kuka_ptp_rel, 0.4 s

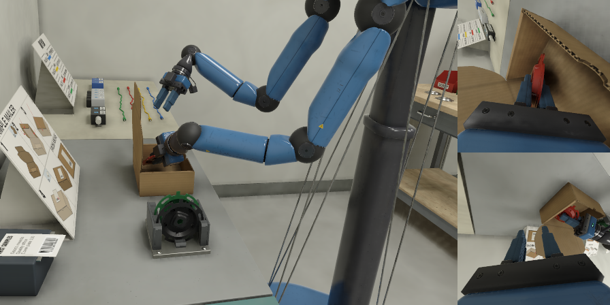R joints 22 18 101 40 -100 -57, 588 -265 171, 43 51 -74, -76 65 0, 34. L joints -17 13 80 40 -54 37, 595 -63 53, 43 -68 -59, -32 50 -81, 14. Torso joints 738. Base. Camera 543 1218 567, -13 -93 -35, -99 11 9

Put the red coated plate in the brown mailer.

R: PTP_REL {A1 -0.01, A2 0.08, A3 -0.17, A4 -0.02, A5 0.05, A6 -0.03}
L: PTP_REL {A1 0.39, A2 -0.58, A3 0.99, A4 -0.05, A5 -0.47, A6 0.34}
L: GRIP(47.3)
